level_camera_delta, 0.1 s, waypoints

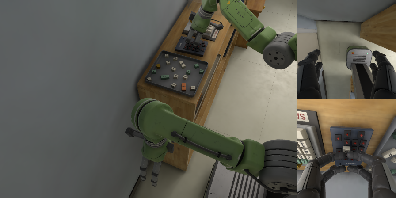R 128 712 800, -29 95 10, -32 1 -95, 2, tips 18 -9 129, 18 9 130, -18 9 130, -18 -9 130. L -32 686 248, 0 100 0, 43 0 90, 126, tips 18 74 147, 18 -74 147, -18 -74 147, -18 74 147. Base. Camera 749, -8 82 56, 100 9 0

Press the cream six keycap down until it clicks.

R500496500500501500504t500498502i500501501m500501500r500499500 L500500500 B500500500
